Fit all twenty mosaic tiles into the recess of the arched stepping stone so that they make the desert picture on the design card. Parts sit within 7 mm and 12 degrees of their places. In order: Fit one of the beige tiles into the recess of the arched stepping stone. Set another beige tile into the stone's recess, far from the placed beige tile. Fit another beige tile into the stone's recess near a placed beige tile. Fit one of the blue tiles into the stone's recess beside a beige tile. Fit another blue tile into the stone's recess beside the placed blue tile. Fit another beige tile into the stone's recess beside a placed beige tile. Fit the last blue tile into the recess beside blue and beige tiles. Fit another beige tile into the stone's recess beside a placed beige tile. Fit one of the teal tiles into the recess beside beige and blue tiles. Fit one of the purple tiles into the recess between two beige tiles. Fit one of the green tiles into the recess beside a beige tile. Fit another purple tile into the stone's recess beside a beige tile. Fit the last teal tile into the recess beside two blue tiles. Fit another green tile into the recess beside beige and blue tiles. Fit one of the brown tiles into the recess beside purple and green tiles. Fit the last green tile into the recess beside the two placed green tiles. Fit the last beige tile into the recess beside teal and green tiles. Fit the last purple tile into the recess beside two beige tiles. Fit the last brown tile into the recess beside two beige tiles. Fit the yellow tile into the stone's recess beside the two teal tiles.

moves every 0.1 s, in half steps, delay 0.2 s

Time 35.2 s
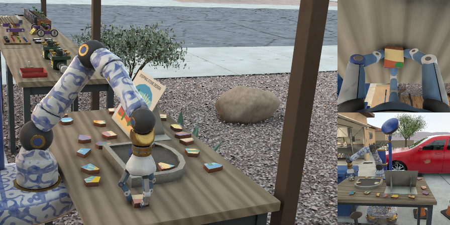C517 R488676580501600500599499488044t500471646i527516646m474515646e442578637

R500496500
R500490500e500500506
R500478500
R501464502500498500500
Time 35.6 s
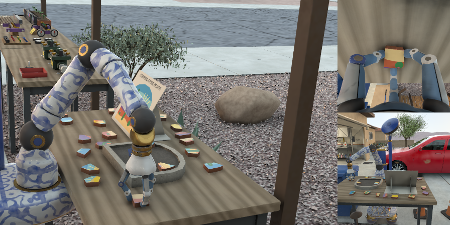C517 R488675580501600500599499488044t500471646i527516646m474515646e442578637

R499450504500494500500
R498446509498488501500
R500452515498482501500
R501462518500476500500
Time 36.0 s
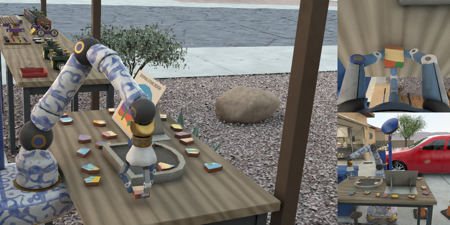C517 R488666581501600499600499492044t500471646i527516646m474515646e437575638

R500474525501470502500
R500484529501466502500
R500490531499462502500
R498494532499462502500
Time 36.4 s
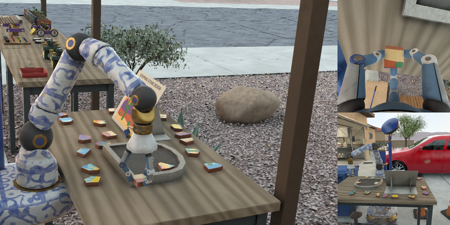C517 R488660586500600499599500513044t500471646i527516646m474515646e430572638

R498498532501460502500e478492504
R498500532501460502500
R500500531501462502500
R501498533501462502500
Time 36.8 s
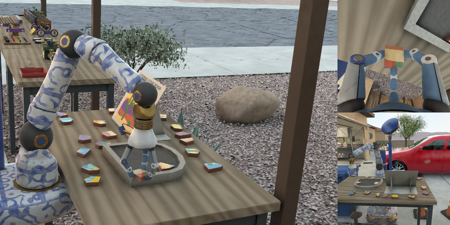C517 R488660592500600498591501541044t500471646i527516646m474515646e425570638

R498498532500462500500
R499500534500462500500
R498500532499462502500
R500500531499460502500
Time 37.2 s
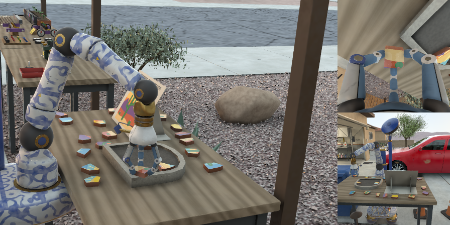C517 R488659599500600498577502564044t500471646i527516646m474515646e421569637

R500498531501460502500
R498498532501462502500
R499500534501462502500
R499500534501462502500
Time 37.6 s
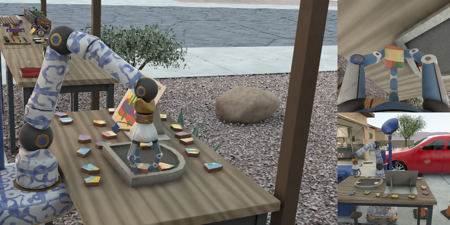C517 R487659606499600497555503583044t500471646i527516646m474515646e417568636

R500500531501462502500i479486490m520488491
R500500529501462502500
R500500531501462502500
R498502532501462502500
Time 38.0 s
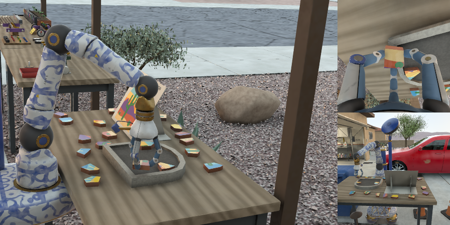C517 R487660613499600496530504595044t500471646i527516646m474515646e415567635

R500504529501466502500
R500506523501472502500
R499510519501478502500
R499512513501484502500
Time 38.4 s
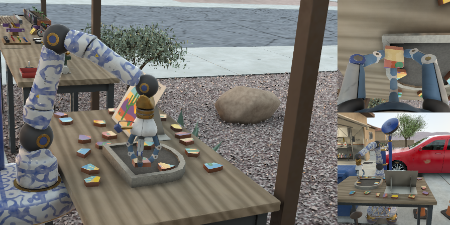C517 R487660618498600496505504600044t500471646i527516646m474515646e414567635

R500510506500490500500
R501506502
hold
R500500500500500500500
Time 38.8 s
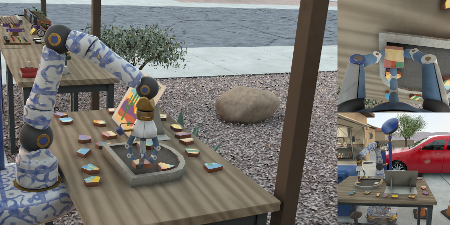C517 R487663620498600496497504600044t500471646i527516646m474515646e415567636

R500500500
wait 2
R499502502501500502500
R499506502
R499508502
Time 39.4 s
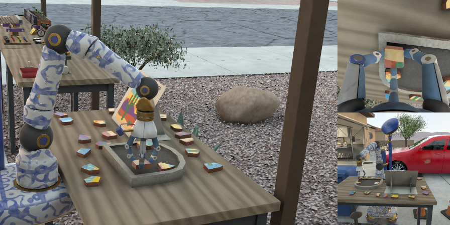C517 R487663620498600496497504600044t500471646i527516646m474515646e415567636

R500508500
R500512500
R500516500
R498516501
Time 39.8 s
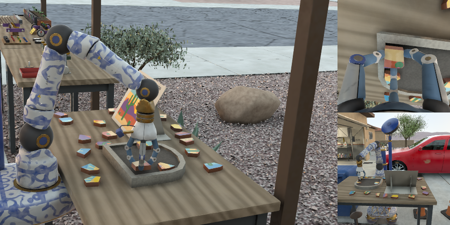C517 R487665621497600496497504600044t500471646i527516646m474515646e416567637

R500510500
R500506500
R499502498
R499500496
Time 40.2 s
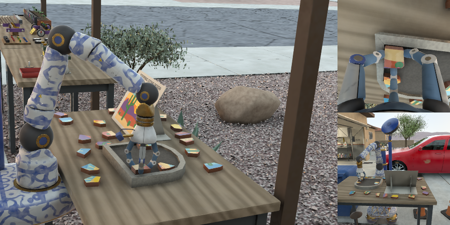C517 R487668621497600496497504600044t500471646i527516646m474515646e418568638

hold
hold
R499500498
hold
hold
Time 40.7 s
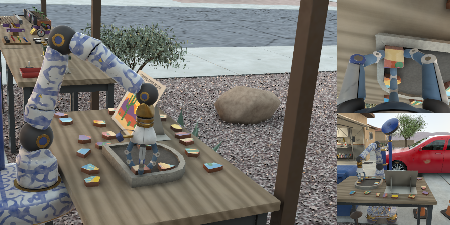C517 R487668620497600496497504600044t500471646i527516646m474515646e418568638

R500498500t500512496i484489493m515490494
R500496500t500504498i494496498m505497498
Rt500499500i501500500m500501500
Rt500499500i501501500m499501500
R500496500t500499500i501501500m499501500
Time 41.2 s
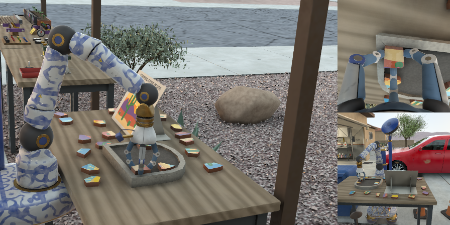C517 R486668620497600496497504600047t500469646i528516647m473515646e418568637

R500492500t500498500i501501500m498501500
R500482500t500495500i504503500m495503500
R502474501500502500500t500489500i509505500m490505500
R512472507500506500500t500487500i511506500m489506500e500502508
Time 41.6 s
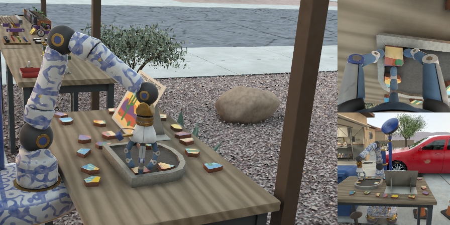C517 R486666620497600496497504600052t500466646i530518647m471517646e417567637

R524478512500512500500
R541486520500518500500m495503500
R552492523499526498500
R564498530499532498500
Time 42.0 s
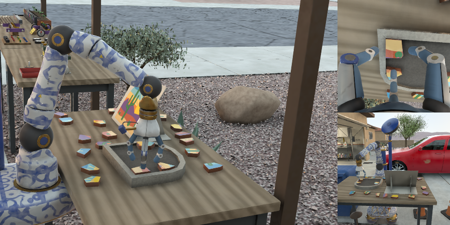C517 R491661623497600496505504600076t500454646i540523647m460523646e419569640

R572500534501536498500
R576500537501536496500
R578500537501538496500
R578500537501538496500
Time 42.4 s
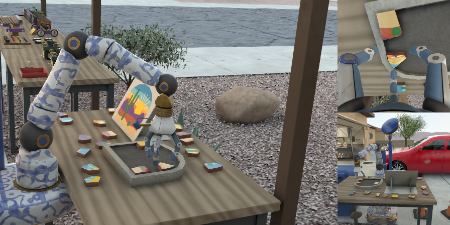C517 R506661630497600497529504596078t500453646i541524647m459523646e431575648

R578502537501538496500e561548533
R574500536501538496500
R572500534501536498500
R566500530501532498500
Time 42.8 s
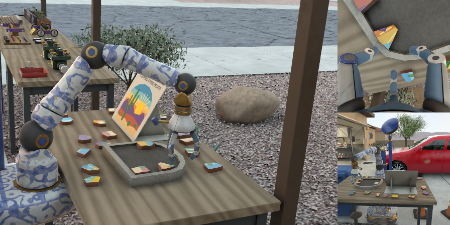C517 R522661638498600498555503584078t500453646i541524647m459523646e444585655

R562500529501530498500
R557500528501528496500
R554498525501526496500
R550500524501524498500
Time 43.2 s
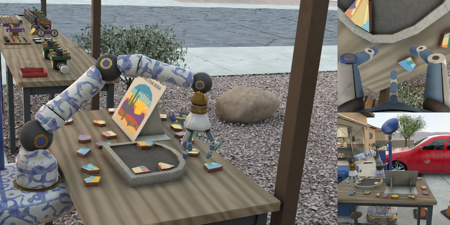C517 R535661644499600498572502569078t500453646i541524647m459523646e455595656

R545500521501522498500
R543504520501520498500
R538506517501518498500
R531514514502514499500
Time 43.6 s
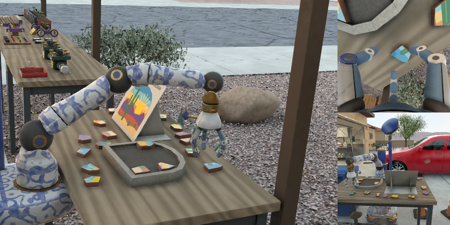C517 R545661649500600499583501556078t500453646i541524647m459523646e464605653

R523518510502512499500
R514514507
R505508503
hold
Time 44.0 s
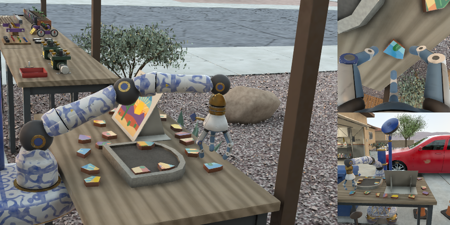C517 R550664652500600500587501549078t500453646i541524647m459523646e469613650

R500502500
hold
hold
hold
